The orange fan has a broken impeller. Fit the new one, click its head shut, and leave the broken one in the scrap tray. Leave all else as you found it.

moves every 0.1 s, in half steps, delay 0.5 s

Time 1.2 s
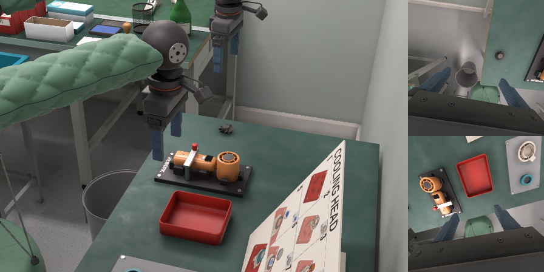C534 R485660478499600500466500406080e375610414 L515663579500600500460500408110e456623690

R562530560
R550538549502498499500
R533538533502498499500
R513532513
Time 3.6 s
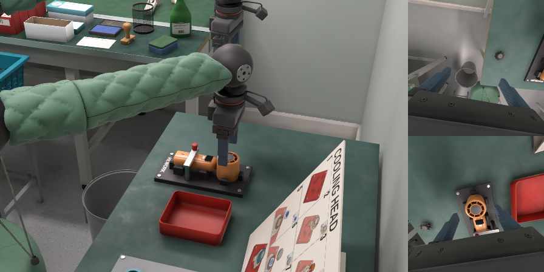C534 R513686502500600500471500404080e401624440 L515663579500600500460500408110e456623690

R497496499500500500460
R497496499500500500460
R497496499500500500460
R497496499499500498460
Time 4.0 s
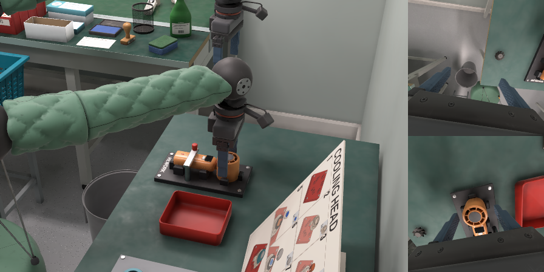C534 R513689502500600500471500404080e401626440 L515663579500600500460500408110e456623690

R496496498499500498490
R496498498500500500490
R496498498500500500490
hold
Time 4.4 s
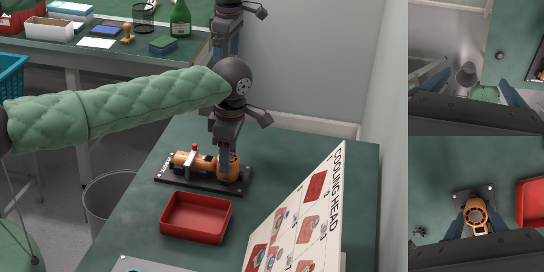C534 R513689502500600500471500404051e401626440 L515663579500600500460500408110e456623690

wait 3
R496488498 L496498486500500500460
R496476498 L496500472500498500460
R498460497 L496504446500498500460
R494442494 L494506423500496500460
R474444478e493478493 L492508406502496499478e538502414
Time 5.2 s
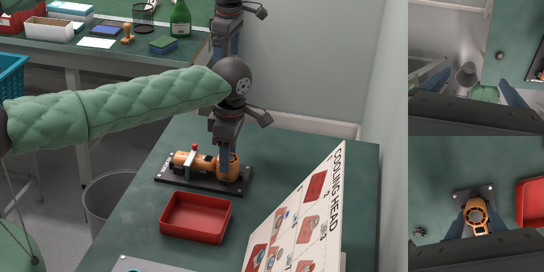C534 R513689502500600500472500404050e401626440 L515663579500600500460500408110e456623690

R453462456e474486467 L495512399501496497500e537502410
R439478437e458498446 L497512398499496498500e536506404
R429492426e449506435 L495514399500496500500e530510402
R424496422 L495512399500496500500e528506399
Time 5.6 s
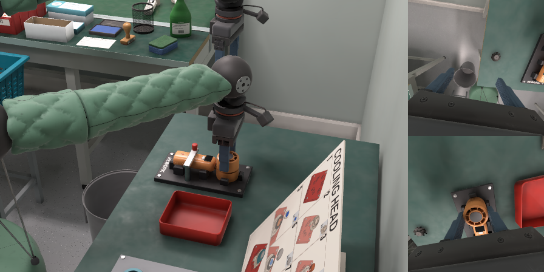C534 R513684502500600500471500404050e401622440 L515665570499600500461500408074e460623681

R423498424 L495512399500494500500
R421500425 L495512396
R423504424 L495512399499496498500
R422510422 L495512396499496498500e512510393
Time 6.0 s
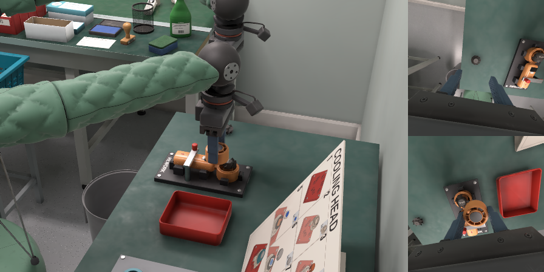C534 R502678491500600500472500404050e389618426 L514668549500600500464500407062e467622663

R424516425e433516448 L496512401499494498500e508506393
R426518424e430518450 L495518411
R426518424e427518452 L495524425500496500500
R430518431 L496526457
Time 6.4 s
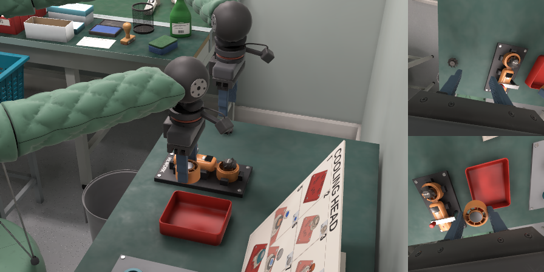C534 R486678475500600500472500404050e373619410 L514671526499600501468501405062e471623643

R438514440 L498524485
R454510458 L501514502
R471504476
R486500490
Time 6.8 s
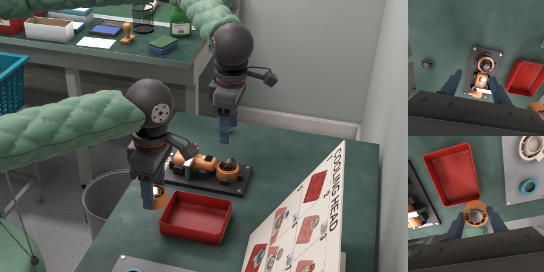C534 R470682457500600500472500404050e355621397 L513675505500600501471501404062e472624624

hold
hold
hold
hold
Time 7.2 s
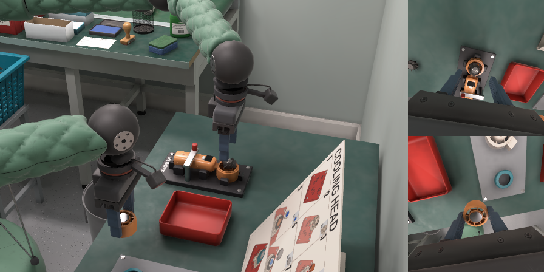C534 R458686446500600500472500404050e343624391 L513680501500600501472501404062e472626622

hold
R500494504 L498496504
R503494508 L497494507
hold
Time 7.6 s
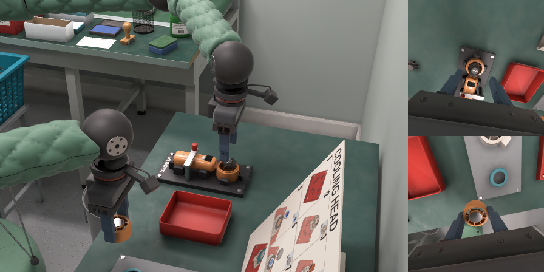C534 R457686444500600500471500404050e342624391 L513680501500600501472501404062e472626622

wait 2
L499508503
L500520504
L500532504
L500536504
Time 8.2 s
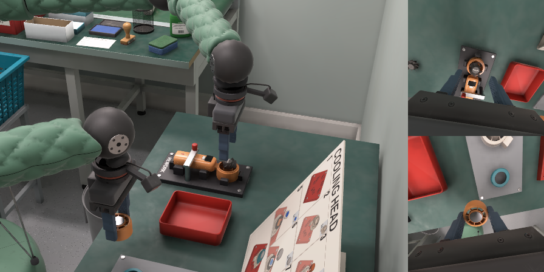C534 R458686445500600500471500404050e343624391 L513679502500600501472501404062e472626622

L499534506
L499526506
L500512504
L499500503
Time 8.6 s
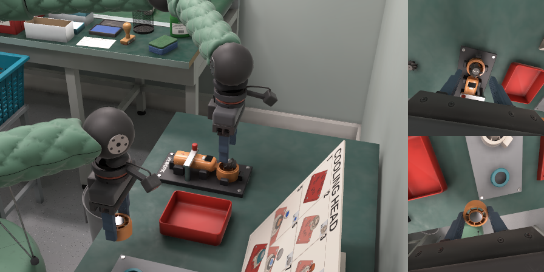C534 R458686445500600500471500404050e343624391 L513683502500600501472501404062e472628622

hold
L498496501499500498460
L499498503499500498460
L498498504500500500460
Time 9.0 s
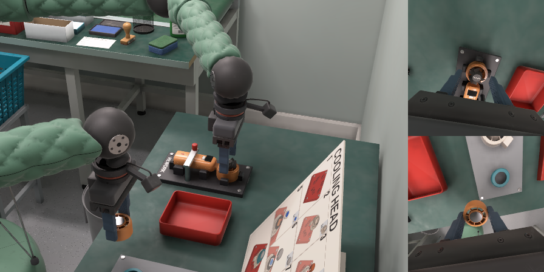C534 R458686445500600500471500404050e343624391 L513690503500600501472501404062e472632623

L498498504498500501460
L499496503498500501490
L499498503500500500490
L499498503500500500490
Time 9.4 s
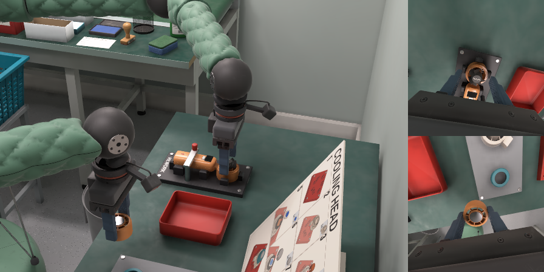C534 R458686445500600500471500404050e343624391 L513690502500600500472500404040e472632623

hold
hold
hold
hold
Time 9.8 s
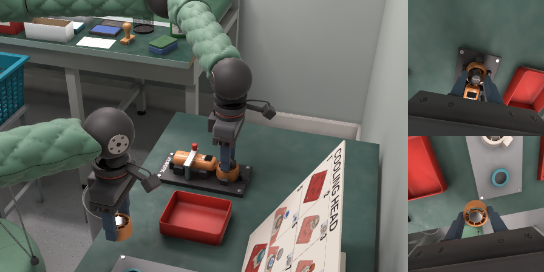C534 R458686445500600500471500404050e343624391 L513690502500600500472500404038e472632623

L499490503
L499480503e499494484
L499468503
L498452501
L492438491
L484446475
L474466448
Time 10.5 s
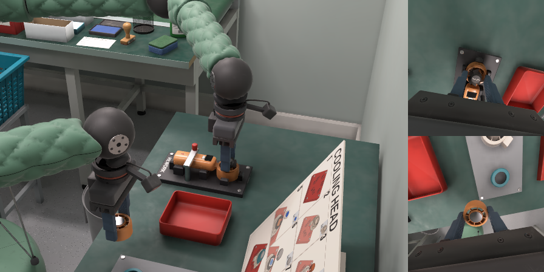C534 R458686445500600500471500404050e343624391 L513690502500600500472500404038e472631623

L463488424e494500416
L456500412e491502404
L455498410e487504402
L455500415e485512405
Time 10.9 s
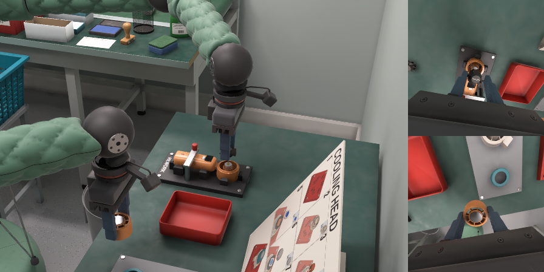C534 R457686445500600500471500404050e343624391 L512679500500600500472500404038e472626621

L457502418e482514409
L464516433
L473530451
L486532474500500500500
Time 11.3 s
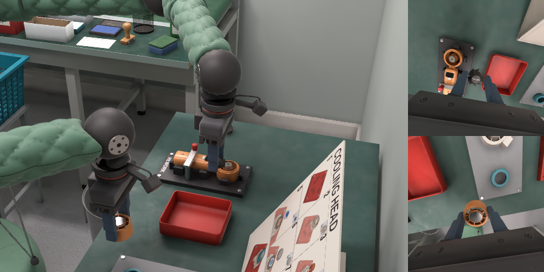C534 R458686445500600500471500404050e343624391 L503678481500600500472500404038e470625605

L493524493
L498512504
hold
hold
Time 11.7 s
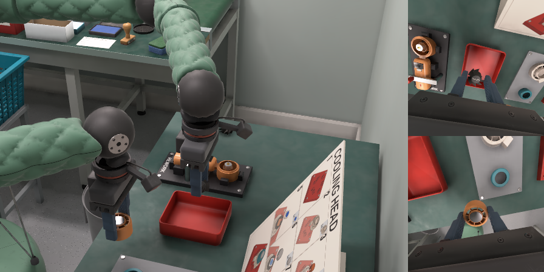C534 R458686445500600500472500404050e343623391 L496682466500600500472500404038e467627591

L498496501
hold
hold
hold
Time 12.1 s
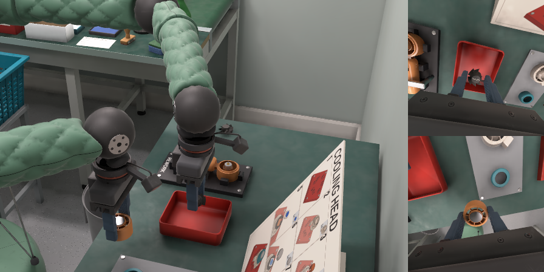C534 R458686445500600500471500404050e343623391 L495686465500600500472500404038e467629589

L501496502
hold
hold
hold
L497506502
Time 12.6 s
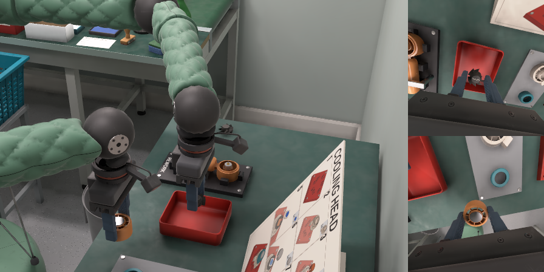C534 R458686445500600500471500404050e343623391 L495686465500600500472500404038e467629589

L497516502
L499530503
L499540503e496528486
L498542504e495528482
L499534503e495528482
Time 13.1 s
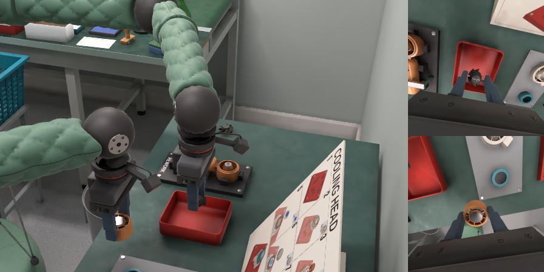C534 R458686445500600500471500404050e343623391 L495687465500600500472500404038e467630589

L498524501e498526482
L498510501500500500520
L498506504
hold
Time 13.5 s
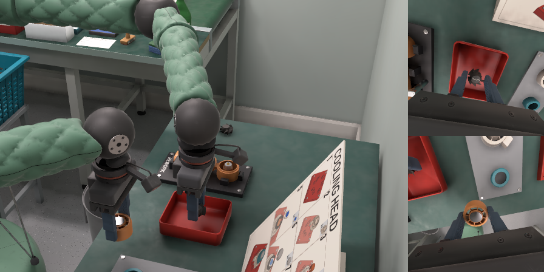C534 R458686445500600500471500404050e343623391 L495695465500600500472500404038e467633589

hold
hold
hold
hold
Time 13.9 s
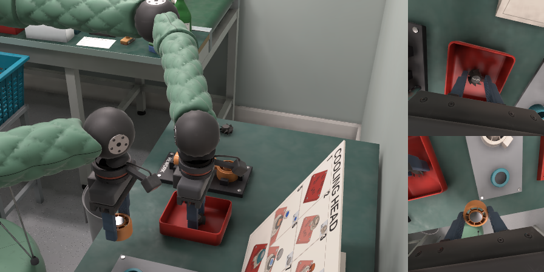C534 R458686445500600500471500404050e343624391 L495699465500600501472501404038e467635588

hold
hold
hold
L499484503
L499466503
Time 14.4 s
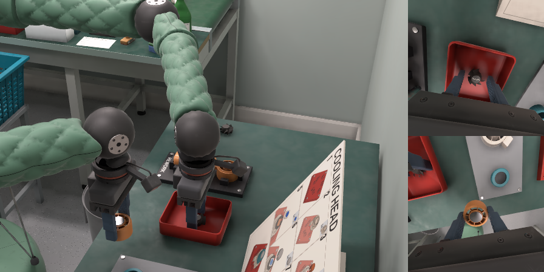C534 R458686445500600500471500404050e343624391 L495699465500600501472501404058e467635588

L497440502
L499418506500500500507
L502408522e498462501
L508416542e503464527
L516442573e511484555
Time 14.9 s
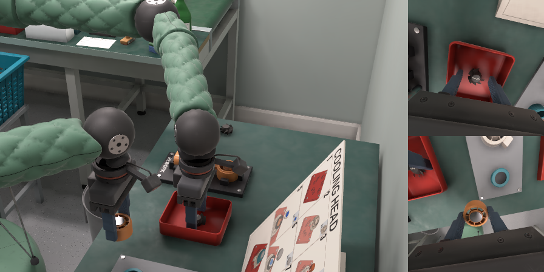C534 R458686445500600500471500404050e343624391 L495695465500600501472501404058e467634589

L518478595e515502576
L524496608e515512587
L522496609e513512587
L520498606500500500500e509512585
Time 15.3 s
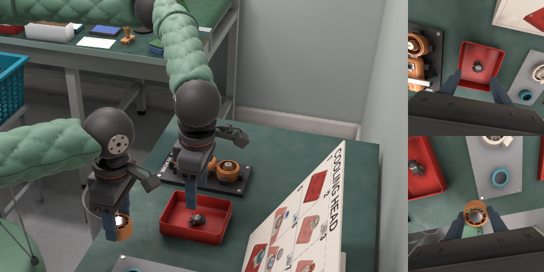C534 R458686445500600500472500404050e343624391 L496678469500600501472501404065e468625593

L520498606e504508585
L520496606e501508580
L522496609e499516584
L522496605e496514579
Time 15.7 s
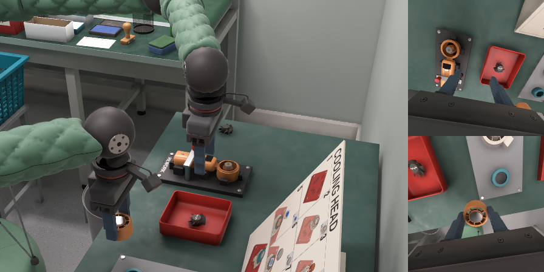C534 R458686445500600500471500404050e343623391 L501676490500600500472500404065e471624614

L523498606e493512578
L521498608e488510581
L520498606e486510578
L522500605e483510575
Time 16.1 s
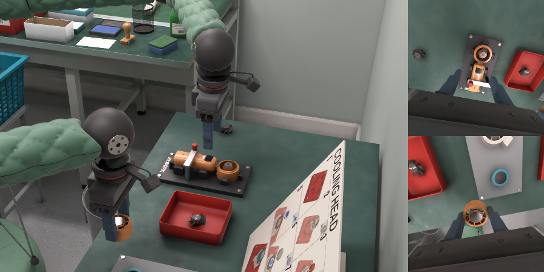C534 R458686445500600500471500404050e343624391 L505676513500600500472500404065e472625636

L520502599
L514524579
L509544556
L504546528
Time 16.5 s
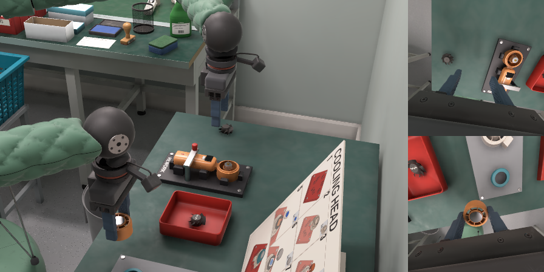C534 R458686445500600500471500404050e343624391 L511676539500600500472500404065e469626656

L501532509
L497514499
L497502499
hold
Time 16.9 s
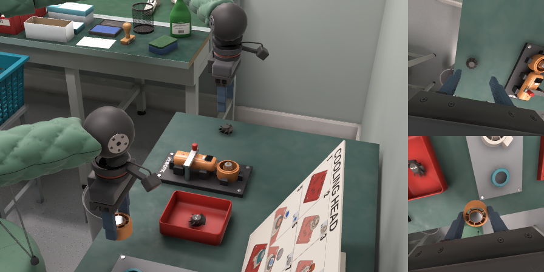C534 R458686445500600500471500404050e343624391 L514683554500600500472500404065e465629670

hold
hold
hold
L497498499
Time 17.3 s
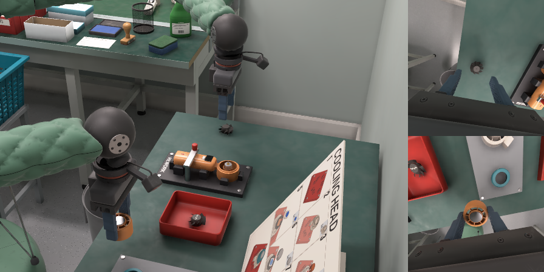C534 R458686445500600500472500404050e343624391 L514686555500600500472500404065e464631672

L496498498
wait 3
L498506501
L498516501
L500528500e506516484
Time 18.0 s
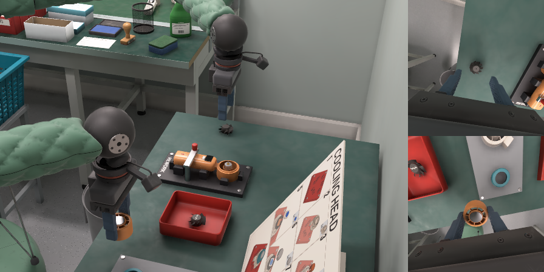C534 R458686445500600500471500404050e343624391 L514686554500600500472500404065e465631671

L499534498e506516484
L499538498e504518488
L498538501
L500530500
L499516498
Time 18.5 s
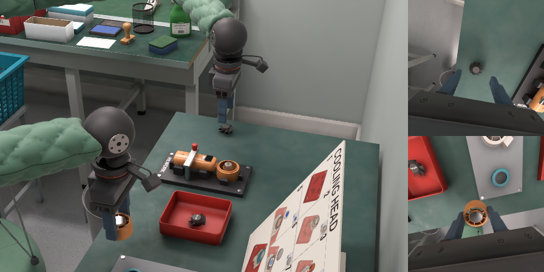C534 R458686445500600500471500404050e343624391 L514690554500600500472500404065e465633671

L496510500
hold
hold
L500496500500500500460
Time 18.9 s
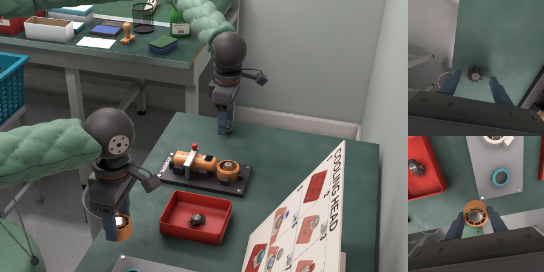C534 R458686445500600500471500404050e343624391 L515699554500600500472500404065e465635671

L500496500500500500460
L498496501500500500460
L498496501500500500460
L498496501500500500462
hold
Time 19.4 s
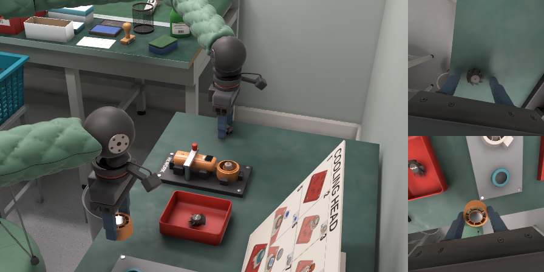C534 R458686445500600500471500404050e343624391 L514700554500600500472500404065e465636671

hold
hold
hold
hold
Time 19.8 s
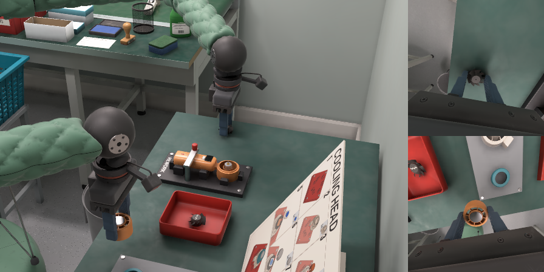C534 R458686445500600500471500404050e343624391 L515700554500600500472500404037e465636671

L498484501
L498468501
L497440499
L497418495e505470482
L498412475e511466462
L497422450e518472439
L496452419e523488417
L496474401e525494398
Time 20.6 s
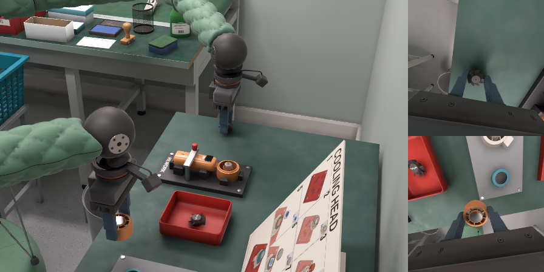C534 R458686445500600500471500404050e343624391 L515693554500600500472500404037e465634671

L494490394e524502390
L496492393e518502391
L494492394e515502386
L494492394e509502388
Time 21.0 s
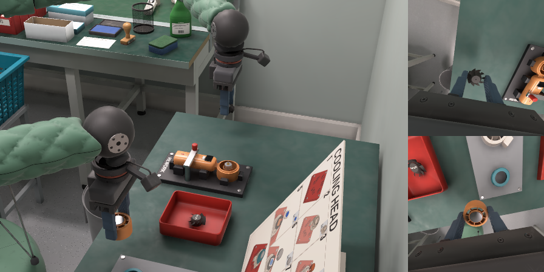C534 R458686445500600500471500404050e343624391 L514678544500600500472500404037e467627661

L496496401
L496506419
L497516450
L498522482
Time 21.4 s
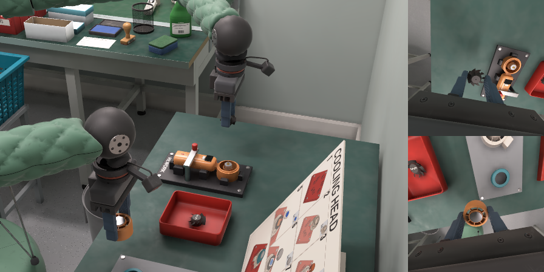C534 R458686445500600500472500404050e343624391 L514677521499600501472501404037e471626640

L501514502
hold
hold
hold
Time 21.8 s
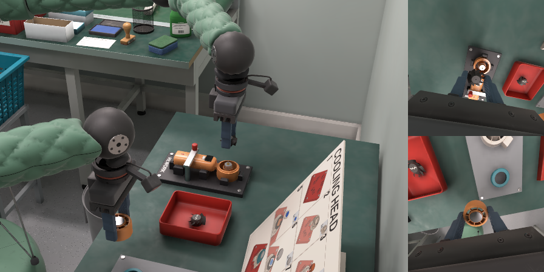C534 R458686445500600500472500404050e343624391 L513679502500600501472501404037e472626623

hold
hold
hold
L499496506
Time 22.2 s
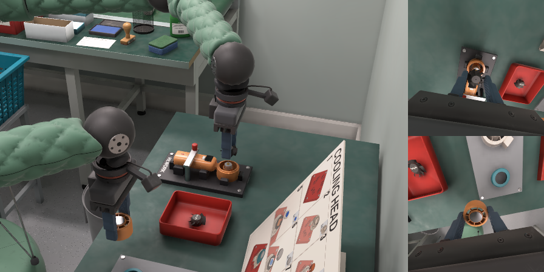C534 R458686445500600500472500404050e343624391 L513681502500600500472500404037e472627622

L499496506
hold
hold
hold
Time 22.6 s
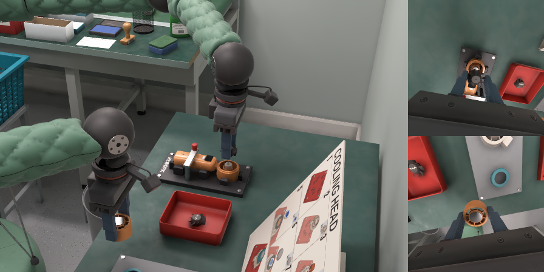C534 R458686445500600500471500404050e343624391 L513681502500600501472501404037e472627622

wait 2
L499506503
L499516503
L498524501
L497526502e500516486
L497522502
L499514503
